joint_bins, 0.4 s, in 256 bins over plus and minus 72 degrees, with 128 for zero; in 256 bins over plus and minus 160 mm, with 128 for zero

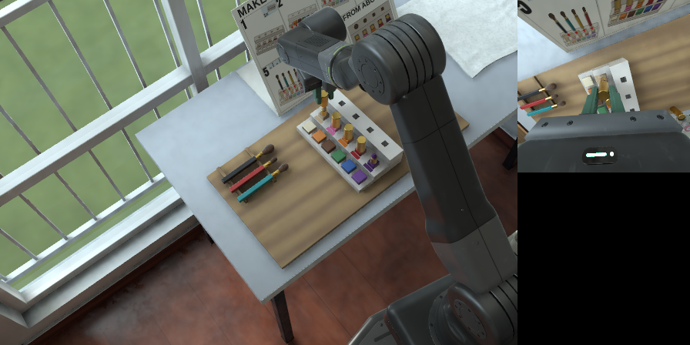R joints -7 52 70 0 58 10, 652 5 123, 0 0 -100, -5 -100 0, 20. Torso joints 419. Base. Camera -56 379 1251, 46 -12 -88, -42 -90 -10

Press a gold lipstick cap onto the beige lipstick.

128 130 129 129 124 126 0 128 128 128 128
